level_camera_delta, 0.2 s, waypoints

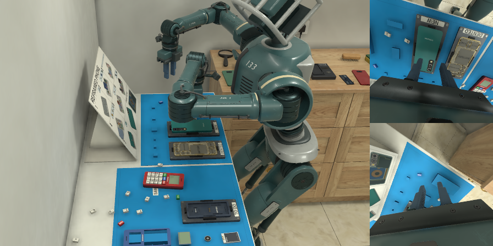R -39 902 1661, 0 100 0, 65 0 76, 30. L 61 919 1416, 0 100 0, 9 0 -100, 44. Base. Camera 1032, 2 57 82, 100 -3 0

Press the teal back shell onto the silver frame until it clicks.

R500500500 L508479455500500500516
